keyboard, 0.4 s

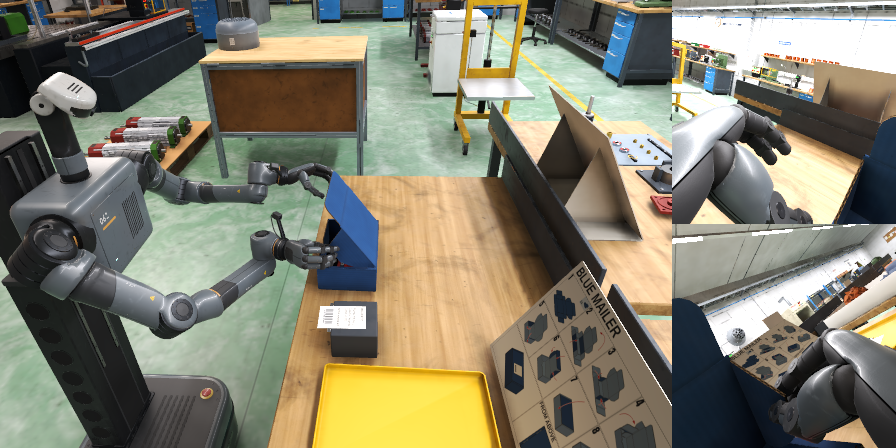R -33 708 994, 99 8 9, 11 -26 -96, 0, tips 17 40 123, 24 55 126, 6 53 121, -13 47 119. L -51 667 1291, 77 52 -37, -58 32 -75, 60, tips 17 -9 123, 27 -85 124, 6 -86 124, -16 -83 122. Base. Camera 843, -2 53 85, 100 4 0

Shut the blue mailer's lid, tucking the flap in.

L> d29 r49 w16 i11 e9 j6
